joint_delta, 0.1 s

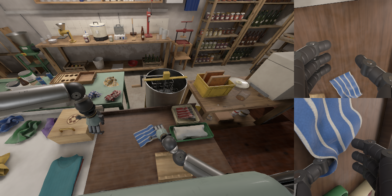R joints -7 32 -46 114 25 -53 24, 465 -131 42, 67 9 -73, 72 11 68, 29, tips 0 -24 145, 23 22 146, 0 22 146, -23 23 146. L joints 95 50 -110 113 -74 -3 -39, 466 257 186, 0 0 -100, 98 -18 0, 40, tips 0 30 145, 23 -28 147, 0 -28 147, -23 -28 147. Torso joints 852. Base. Camera 134 -8 779, 68 -8 -73, -11 -99 0

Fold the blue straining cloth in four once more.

R500500500500500500500505t500497500i500502500m500503500r500502500 L500500500500500500500501t500500500i500500500m500500500r500500500 B500500500
